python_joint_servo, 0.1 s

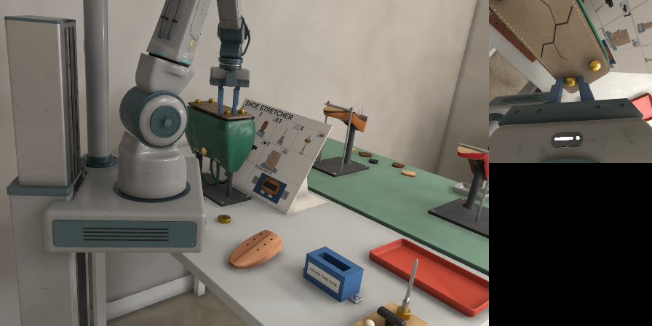R joints -26 15 41 119 -13 50 165, 254 360 288, 1 0 -100, 100 -1 1, 30. Torso joints 556. Base. Camera 104 -886 555, 16 93 -32, 99 -14 9
arm.servo_j([-0.457, 0.266, 0.710, 2.069, -0.234, 0.876, 2.881])
arm.gripper.move(0.030)
torso.move(0.556)
base.move(0.000, 0.000, 0.000)

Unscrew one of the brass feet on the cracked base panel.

arm.servo_j([-0.459, 0.268, 0.706, 2.067, -0.231, 0.877, 2.896])
